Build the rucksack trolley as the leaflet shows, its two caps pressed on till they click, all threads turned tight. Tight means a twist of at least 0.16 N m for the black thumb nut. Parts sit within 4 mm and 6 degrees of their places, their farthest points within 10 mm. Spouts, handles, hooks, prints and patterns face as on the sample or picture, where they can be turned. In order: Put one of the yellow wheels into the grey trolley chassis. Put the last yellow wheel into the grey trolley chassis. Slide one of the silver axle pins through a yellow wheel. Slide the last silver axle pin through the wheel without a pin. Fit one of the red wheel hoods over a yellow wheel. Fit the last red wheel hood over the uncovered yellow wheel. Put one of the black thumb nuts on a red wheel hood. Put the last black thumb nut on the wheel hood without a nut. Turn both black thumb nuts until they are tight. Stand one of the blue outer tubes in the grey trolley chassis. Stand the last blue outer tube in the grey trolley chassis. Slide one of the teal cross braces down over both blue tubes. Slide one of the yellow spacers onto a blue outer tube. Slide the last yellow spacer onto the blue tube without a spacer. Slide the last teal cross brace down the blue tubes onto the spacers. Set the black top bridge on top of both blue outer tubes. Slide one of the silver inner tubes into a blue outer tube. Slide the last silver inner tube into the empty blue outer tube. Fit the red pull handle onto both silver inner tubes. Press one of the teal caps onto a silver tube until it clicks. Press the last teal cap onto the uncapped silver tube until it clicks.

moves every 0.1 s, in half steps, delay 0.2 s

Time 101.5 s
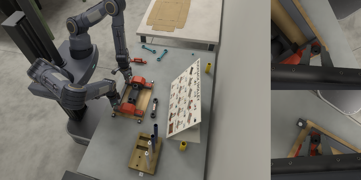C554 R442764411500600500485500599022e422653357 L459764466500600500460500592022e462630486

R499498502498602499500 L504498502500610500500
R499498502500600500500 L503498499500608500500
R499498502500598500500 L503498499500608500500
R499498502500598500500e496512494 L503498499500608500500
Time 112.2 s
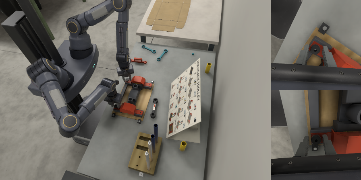C554 R442764411500600500600500491033e407689344 L460764466500600500593500536033e467635499

R498498499500398500500e515468505 L499498502500390500500
R499500502500398500500 L497498501500390500500
R497500501500396500500e510476503 L498498499500390500500
R500498500500398500500 L499500502501390498500e490492475
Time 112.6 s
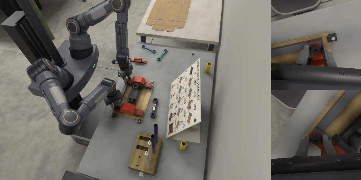C554 R442764411500600500581500559033e409682344 L460765466500600500542500591033e465633494

R498498499500398500500 L499500502501390498500
R499498502500398500500 L497500501500392500500
R497498501500398500500e511472505 L497498501500392500500
R499498502500398500500 L497498501500390500500
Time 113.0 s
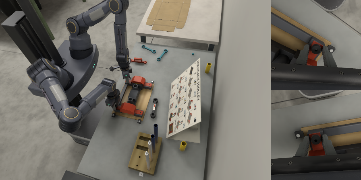C554 R443764411500600500529500596033e411678345 L460765466500600500475500597033e464631490

R499498502500400500500e510478507 L497498501500394500500e490494479
R499498502500396500500 L499500502500390500500e482494461
R497500501500398500500 L499500502500390500500
R498500499500398500500e510476507 L498500499500390500500
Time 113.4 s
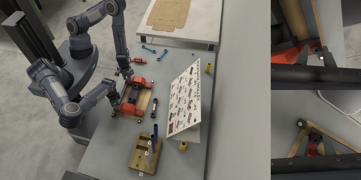C554 R442764411500600500459500591033e414672347 L460764466500600500415500552033e460629484

R500498500500398500500 L497498501500392500500
R499498502500398500500e509484509 L499498502500392500500
R499498502500398500500 L499498502500392500500
R497498501500396500500 L499500502500392500500
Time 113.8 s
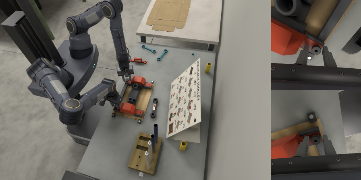C554 R442764411500600500409500541033e416667348 L460765466500600500403500477033e457628476

R499498502500398500500e507486508 L497500501500394500500
R499500502500398500500 L497500501500390500500
R499500502500396500500 L497498501500390500500
R499498502500396500500e510482512 L500498500500392500500
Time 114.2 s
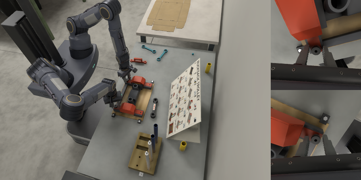C554 R442764411500600500407500463033e418663351 L460765466500600500454500411033e454628472

R497498501500398500500 L499500502500392500500
R498498499500398500500e505486507 L499500502500392500500
R497498501500400500500 L497498501500394500500
R499498502500422500500 L499498502500418500500
